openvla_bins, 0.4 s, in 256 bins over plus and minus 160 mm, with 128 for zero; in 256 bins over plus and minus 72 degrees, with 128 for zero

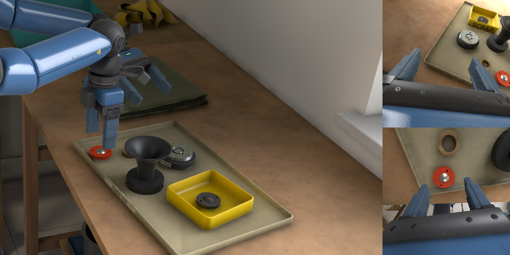R -197 16 1364, -12 88 46, 56 44 -70, 68. L -95 -83 1504, 64 73 -24, -62 31 -72, 94. Base. Camera 736, 11 -88 -47

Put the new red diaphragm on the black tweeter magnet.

128 132 131 128 128 128 184 128 128 128 128 128 128 255 128 128 128
